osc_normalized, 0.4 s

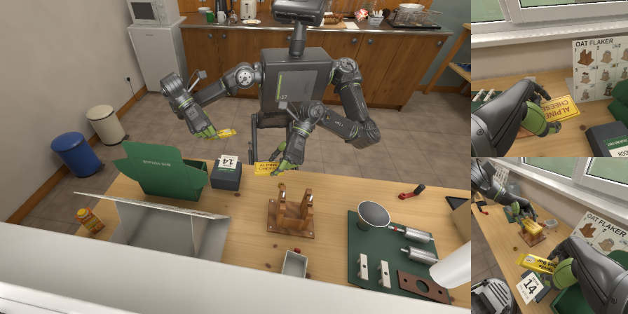R 345 -343 261, -16 45 -88, 95 32 -1, 17, tips 15 24 125, 15 68 126, 7 45 63, -10 42 56, -22 42 51. L 472 -145 213, -3 -54 -84, -100 6 0, 34, tips 15 -13 125, 15 -78 125, 6 -45 62, -10 -43 56, -22 -42 51. Base. Camera 960 -277 756, -70 1 -71, 3 100 -2

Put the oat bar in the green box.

[0.001, -0.001, -0.001, 0.000, 0.000, 0.000, 0.95, 0.000, 0.000, 0.000, 0.000, 0.000, 0.000, 0.000, 0.000, 0.000, 0.000, 0.000, 0.000, 0.000, 0.000, 0.000, 0.001, -0.001, -0.001, 0.000, 0.000, 0.000, 0.62, 0.000, 0.000, 0.000, 0.000, 0.000, 0.000, 0.000, 0.000, 0.000, 0.000, 0.000, 0.000, 0.000, 0.000, 0.000, -0.179, -0.525, -0.002]
